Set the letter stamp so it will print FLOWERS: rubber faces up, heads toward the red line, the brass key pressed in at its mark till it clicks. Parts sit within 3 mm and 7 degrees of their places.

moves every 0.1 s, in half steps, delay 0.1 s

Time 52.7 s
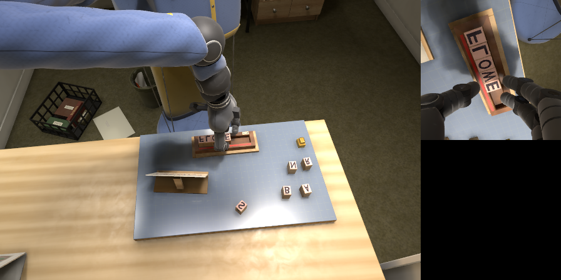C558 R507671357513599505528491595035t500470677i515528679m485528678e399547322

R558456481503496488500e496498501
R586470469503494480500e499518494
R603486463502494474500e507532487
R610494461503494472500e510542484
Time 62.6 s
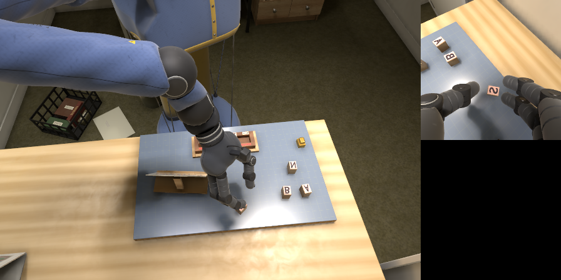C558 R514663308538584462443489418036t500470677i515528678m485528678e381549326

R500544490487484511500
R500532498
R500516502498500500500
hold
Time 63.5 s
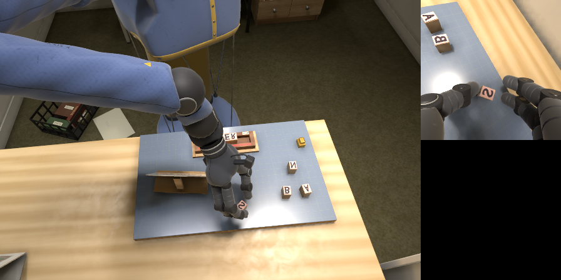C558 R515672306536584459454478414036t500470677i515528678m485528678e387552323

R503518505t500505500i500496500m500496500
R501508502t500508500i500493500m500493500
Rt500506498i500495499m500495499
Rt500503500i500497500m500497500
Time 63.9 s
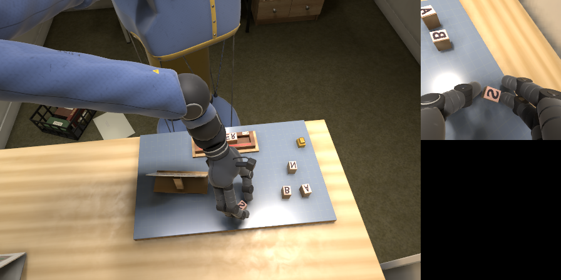C558 R516676306536584459452478415028t500474677i515525678m485525678e389555322

R501498504t500504500i500495500m500495500
Rt500503501
Rt500502499i500499499m500498499
Rt500509496i500494497m500492497
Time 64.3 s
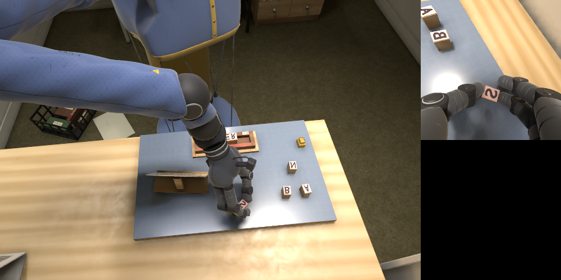C558 R516676306536584459452478415020t500479677i515520678m485522679e390555322

R501496502t500517492i500489495m500486494
R501480502500500502500i500489496m500485495
R501460506500502502500t500515494i500492498m500483494
R503448523502522499500m500481493e520474503
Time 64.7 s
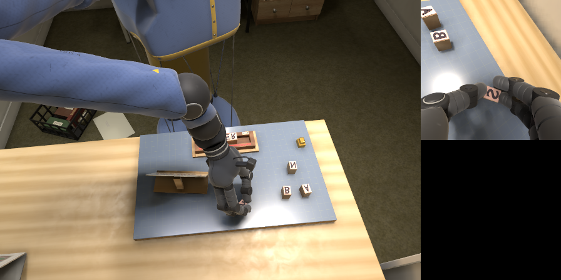C558 R516675306535584459453478415011t500483674i515510674m485523678e390554322

R505444540505542495500t500512496
R508456551510556494500t500510496i500500501m500483494
R510470554510560492500t500509497i500502501m500484495
R508480553510562492500t500507497i500503501m500486495e606452505
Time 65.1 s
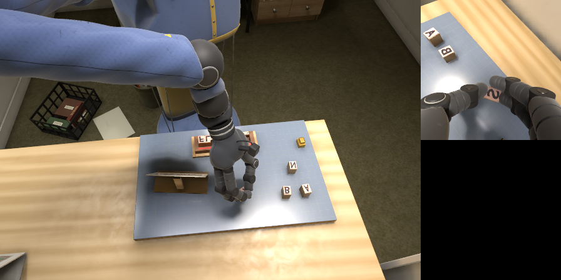C558 R516665313528585454432484428009t500483675i515507674m485523678e400545323

R505482555512564493500t500506498i500504501m500487496e611452510
R505484555512566495500t500505498e612456512
R507486557512568495500m500486496e606468513
R508488560513576497500t500506498m500485495e609472518
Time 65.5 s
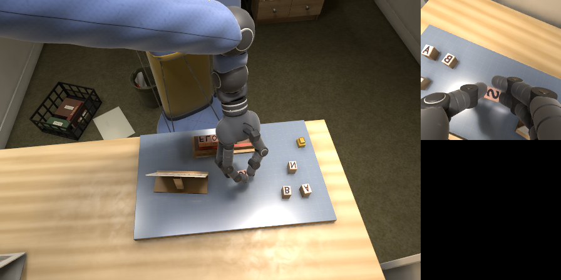C558 R517662322514587452409492459011t500483675i515510675m485523679e421535325

R509488564515582499500t500508498e617450536
R509488566512582501500i500499500e620428556
R509488564511580505500e616420567
R508492560510580509500t500508497i500500501m500488496e609432567
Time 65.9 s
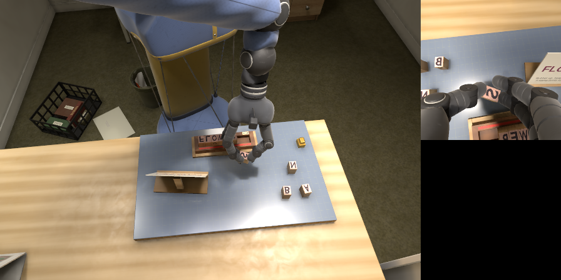C558 R517660336489591460402497519012t500482676i515511675m485522678e445524333

R509496558509580514500t500506498i500502501m500489497e610442574
R507498555508580518500t500505498i500503501m500490497e601474557
R507500555507578522500t500504499m500491497e592506535
R507510549507572524500t500503499i500502501e589518525
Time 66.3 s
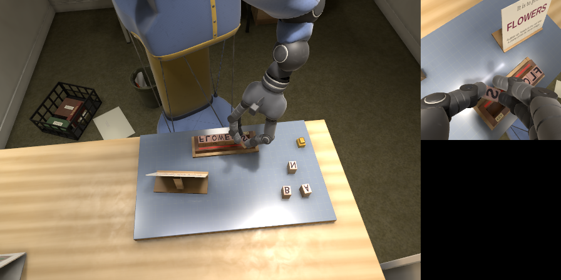C558 R518659347467591475423489563013t500482676i515512676m485522679e467512347

R505522538503558523500m500490497e579532515
R506530526500540516500m500491497e558546497
R503534515500520508500i500501500
R501528506
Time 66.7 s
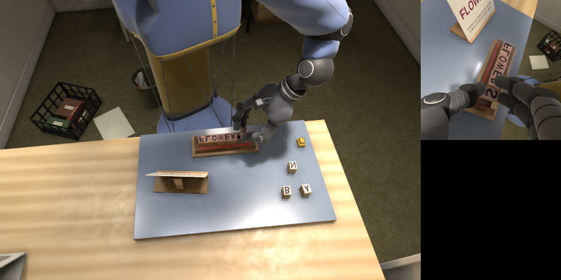C558 R519663357446584499465479591015t500480677i515514677m485521678e481517350

R499514504
hold
Rt500506498i500499500m500491497
hold
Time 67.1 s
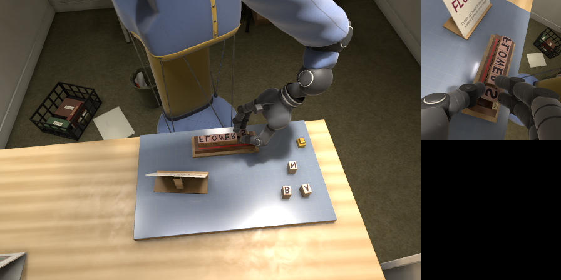C558 R518667357445583501468478592015t500480677i515515677m485521678e483521348

hold
R499500504498498501500
R497500505496498501500
R497498505494498501500
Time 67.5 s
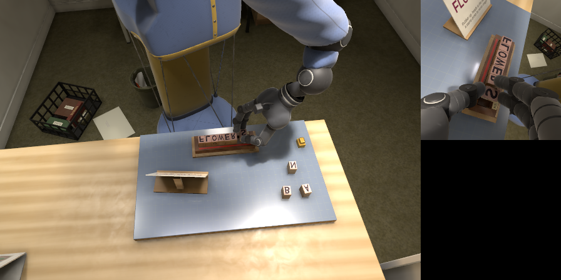C558 R518667357444583499467479592015t500480677i515514677m485521678e484521349

R499498504494498499500
R499500504496496499500
R499500506496496501500t500505498
R497500505496498501500
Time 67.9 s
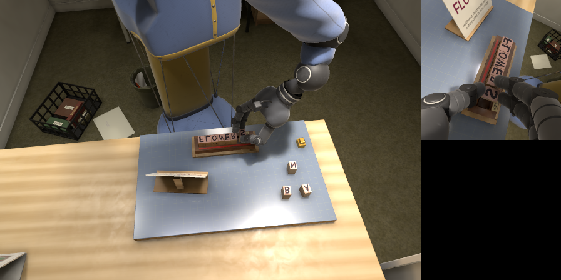C558 R518668358445583495465482592015t500480677i515514677m485521678e484520350

R499500506496498501500m500492498
R497502503496498499500
R499504504
R499506504
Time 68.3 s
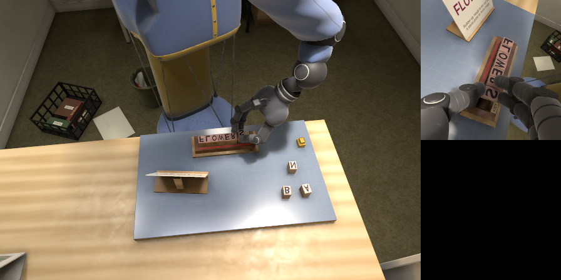C558 R517668358445583492464485592015t500480676i515514677m485522678e485520350

R500508502
R500510502
R500508502
R495506503
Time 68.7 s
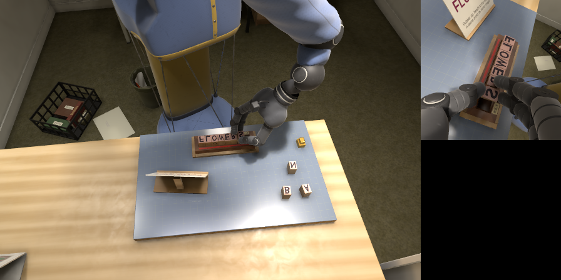C558 R517671358445583492464485592015t500480676i515514677m485521678e486522350

R495504503
R497504503
R500504502
hold
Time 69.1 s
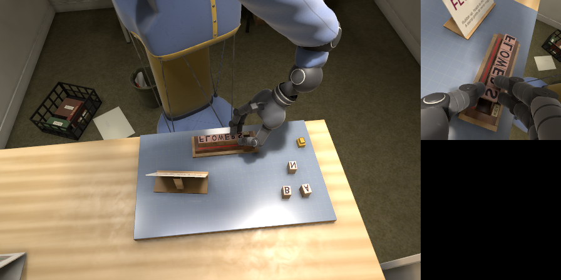C558 R516672358445583492464485592015t500480676i515514677m485521678e486523349

R501498502
R500498502
hold
hold
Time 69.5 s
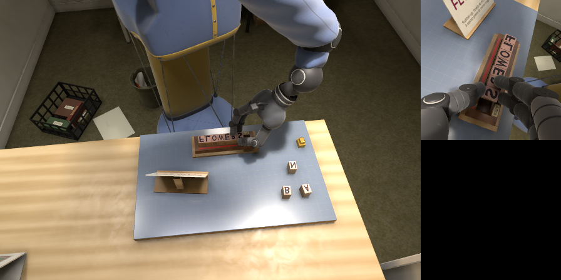C558 R516672358445583492464485592015t500480676i515514676m485521678e486523349

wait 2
Rt500504499m500493498
Rt500502499m500497499
Rt500499500i500501500m500501500
Rt500498500i500502500m500502500
Rt500497500i500504500m500503500
Rt500496500i500505500m500504500
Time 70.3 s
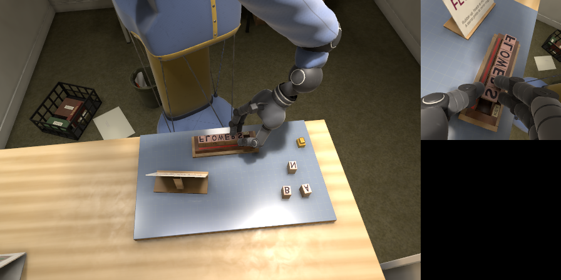C558 R516672358445583492464485592018t500478677i515514676m485523679e486523349

Rt500496500i500508501
Ri500507502m500501500
Ri500506501
Rt500499500
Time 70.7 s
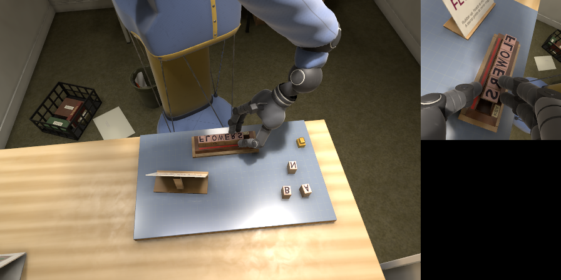C558 R516672358445583492464485592026t500474677i515521677m485526679e486523349

R501496504t500498500i500504500m500500499
R501484504i500502500
R501468502
R508458502495502488500
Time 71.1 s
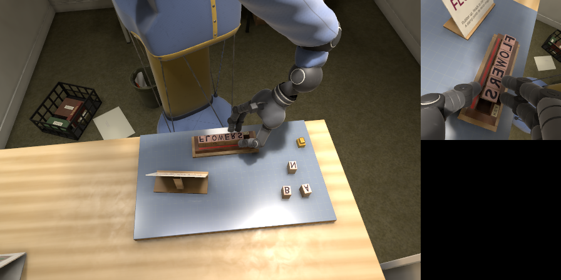C558 R516672358445583492464485592031t500473677i515526678m485526678e485522349

R516458502488504472500
R524468502486506457500
R534480504484508447500
R540488503483510440500e386492462
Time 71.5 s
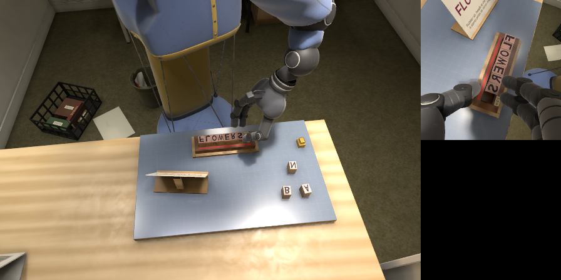C558 R519664358460591487464497593032t500472677i515526678m485526678e472515347

R545492502486512439500e388504461
R549494503490514438500e386522454
R553496502497516437500e385542448
R560500500503518437500e386562442
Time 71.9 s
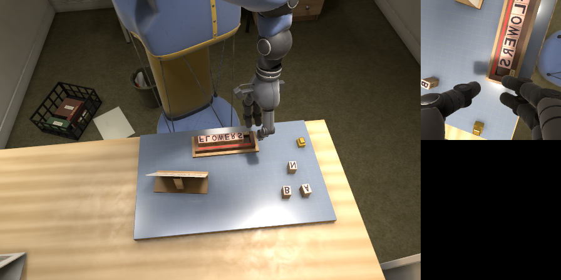C558 R529663358499598479476520595032t500472677i515526678m485526678e450515339

R566502499509518436500e389582438
R573506497520520441500e390604435
R579510496531522448500e398624435
R582514493543520459500e417626445
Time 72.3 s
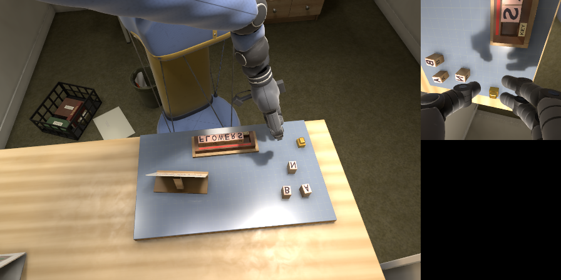C558 R544663358537591483499519598032t500472677i515526678m485526678e430529328

R582518491548518470500e441618455
R570522492547512483500e467602465
R554528497539508491500e486582474
R531528499526504496500
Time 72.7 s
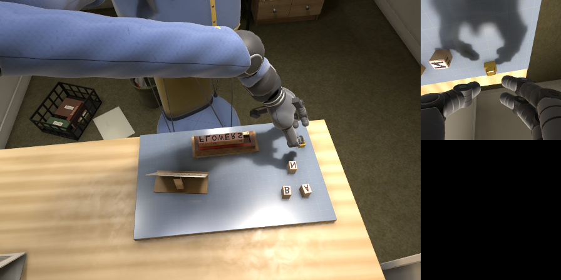C558 R559666357554584501513490599032t500472677i515526678m485526678e421550319

R514528501
R503518503
hold
hold
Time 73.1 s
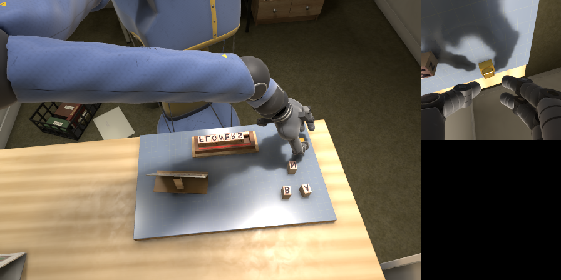C558 R565672357555582513515475596032t500472677i515526678m485526678e421558317

hold
hold
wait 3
R500512500
R498526500t500503500i500497500m500497500
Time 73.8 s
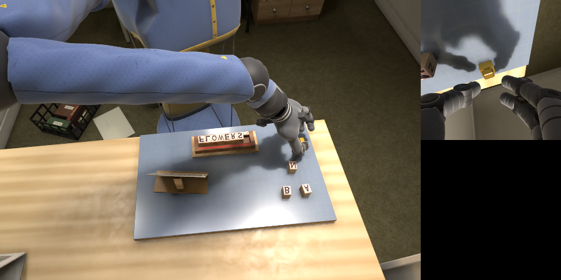C558 R565673357556582513515475596032t500472677i515526678m485526678e421559316

R500530500500502500500t500505498i500497499
R500522502t500503500i500498500
Rt500510500i500491500m500491500
Rt500502500i500498500m500498500
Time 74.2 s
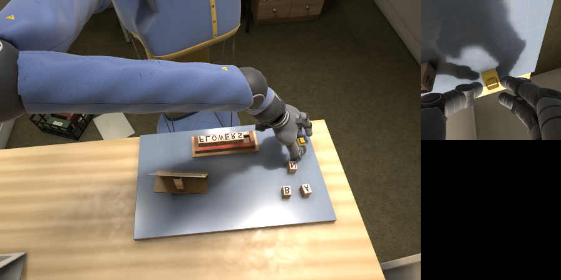C558 R564679356556582513516475595025t500476676i515524677m485523678e421563315

R501498502t500511496i500491497m500490497
Rt500504500i500496500m500496500
Rt500499501i500502501
Rt500495502m500499502
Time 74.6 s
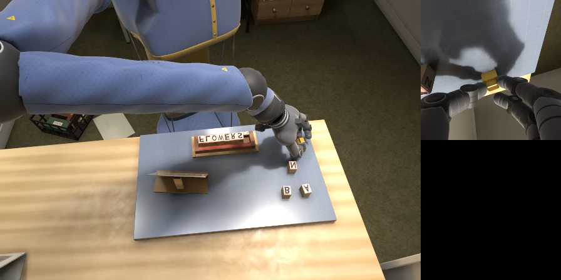C558 R564679356556582512516475595012t500483676i515519678m485515677e421563315

R501498502t500506497i500494498m500496498
Rt500518493i500486495m500489495
Rt500524489i500481493m500485493
R501494502t500519491i500481493
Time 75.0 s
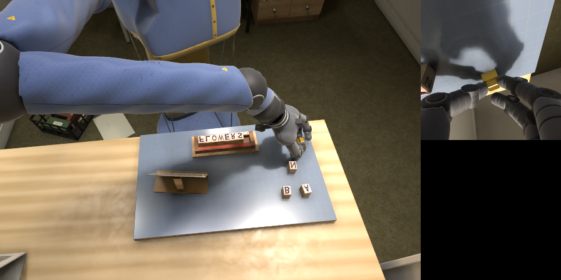C558 R564679356556582512516475595006t500486675i515520678m485508675e421563315

R501478502t500517493i500478492e493488502
R495460503t500514494m500498500e484472506
R470440505t500512495i500479492m500499501e454464510
R438430508500500500500t500511496i500482494m500500501e421464514
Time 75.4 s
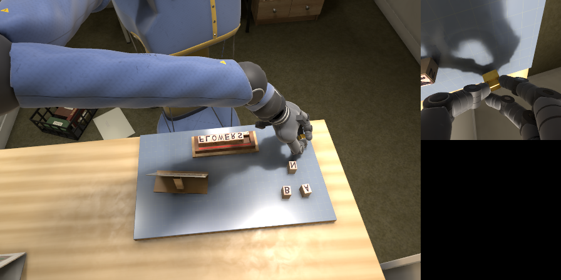C558 R563674356556582512516475595001t500488674i515521678m485502672e421560316

R404438508502502500500t500509496i500483494m500502501e387472518
R380454510502504500500t500508497i500485495m500503501e365484523
R372472511504506501500t500506497i500486495m500504501e355498529
R376488511t500505498i500487496m500504502e361512532
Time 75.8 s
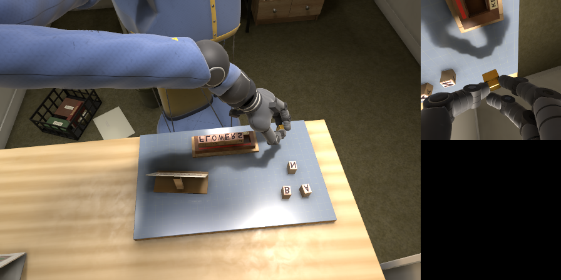C558 R546663357557582512518474595002t500487675i515521679m485503674e399554320

R401512509501502502500t500504498i500488496e389526525
R432530508501502502500i500487495m500502501e424530515
R466540506t500506498i500486495e464532504
R489534503i500487496e486526497
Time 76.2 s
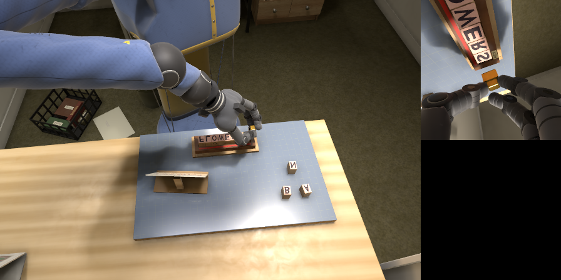C558 R525665359557582511520473594005t500485676i515520678m485507675e377557325

R500518502t500508497i500487496m500499500e495516497
Re492506500
hold
Rt500507497i500489496
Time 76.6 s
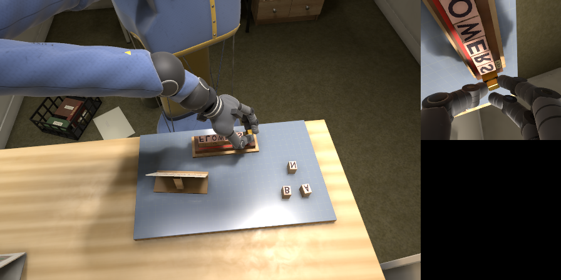C558 R523670359556582511520473594005t500485676i515519678m485507675e376560324

R501498502t500506498i500490497m500501501
R498500501500502500500
R495500503500504498500m500502500
R491500502499504498500t500505498
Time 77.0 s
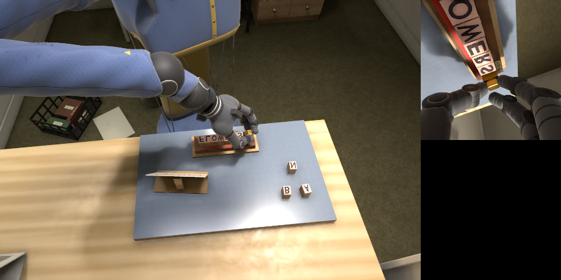C558 R522670358556582511521473594006t500485676i515519679m485507676e376560324

R491500502499504498500i500491497m500502500
R493500502500506498500
R493502502i500490496
R495504503500504500500t500506498i500489496m500499500
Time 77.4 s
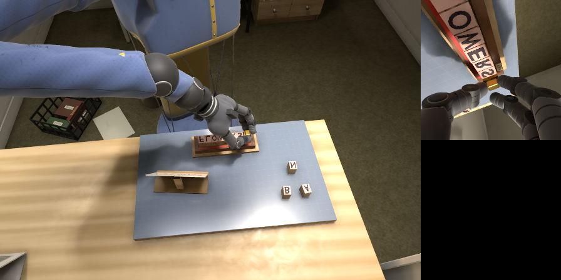C558 R521670358558581509524472593007t500485676i515519679m485509676e372562325

R496504501
R498506501t500507498
R500508502
R500508502
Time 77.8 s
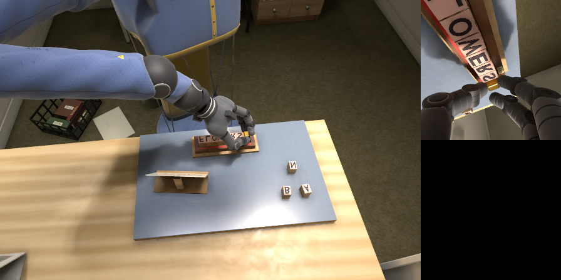C558 R520672358558581508525472593006t500485676i515519678m485508676e371564325

R499508504t500505498i500491497m500501500
R499508504
R500496502t500504498i500492497m500502500
R500492502
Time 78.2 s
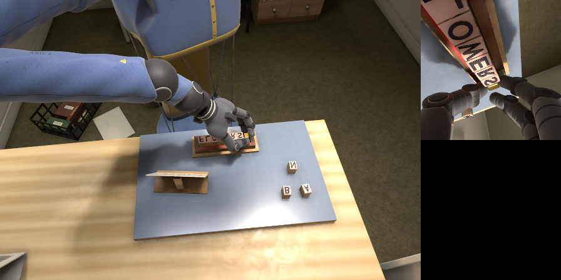C558 R520674358558581508525472593007t500484677i515519679m485509676e372565325

Rm500501501
hold
hold
hold
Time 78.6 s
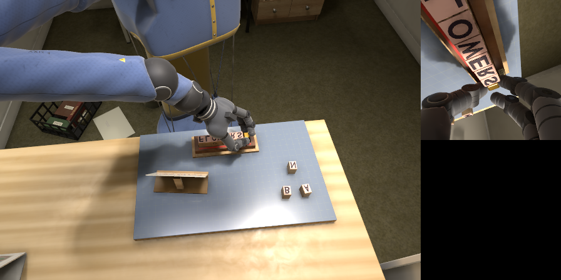C558 R520673358558581508525472593008t500484676i515519679m485510677e372565325

Ri500491497
R499498504t500506498i500490496m500499499
R497502503498500500500
R497504503
R497504503m500499500
R497502503i500489496
hold
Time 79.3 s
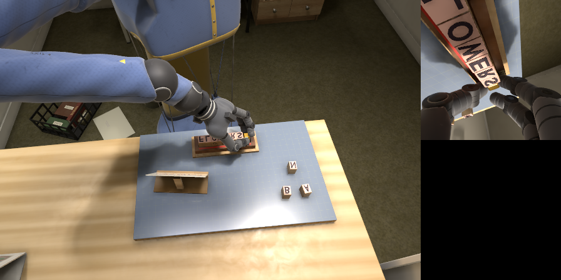C558 R520674358559581508525473593007t500484676i515519678m485509676e372566325

Ri500490497
R497500503
R501498502
hold
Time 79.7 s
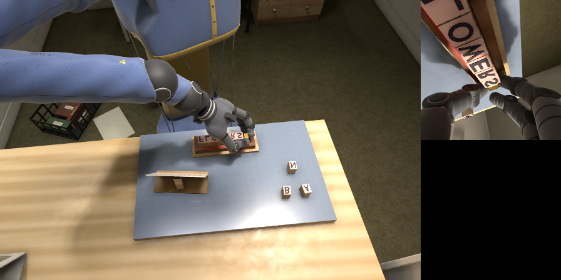C558 R520674358559581508525473593007t500485676i515520679m485509676e371566325

hold
hold
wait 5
Rt500503499i500494498
Rt500501500i500499500
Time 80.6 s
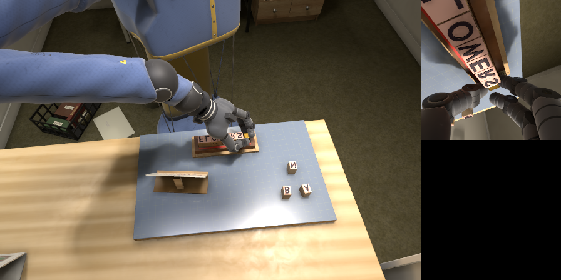C558 R520674358559581508525473593007t500485676i515519679m485509676e372566325

Rt500499500i500501500m500501500
Rt500498500i500502500m500503500
Rt500496499i500503499m500505500
Rt500494500i500505500m500508501
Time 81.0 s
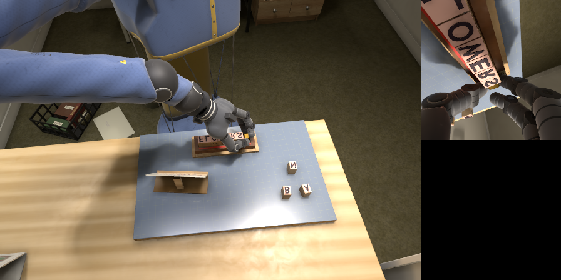C558 R520674358559581508525473593010t500483677i515521679m485509676e372566325

R501498502t500494500i500503500m500509502
Rt500495500i500499499
R501494502t500495500i500497499m500505501
R500484502t500496501
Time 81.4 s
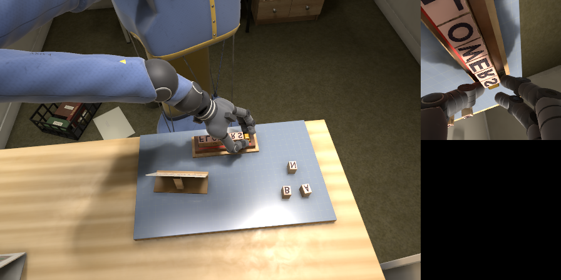C558 R520674358559581508525473593021t500478676i515524679m485518677e372566325

R498476508500498500500i500499500m500503500
R501472521500494502500t500501500
R505476530501492504500
R509486531501492504500
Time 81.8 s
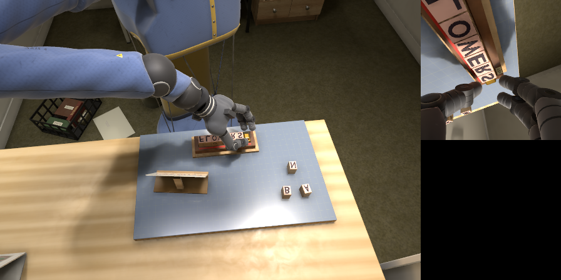C558 R520670360558581509524473593025t500475677i515522678m485522678e371564325

R506496526501494504500
hold
hold
hold
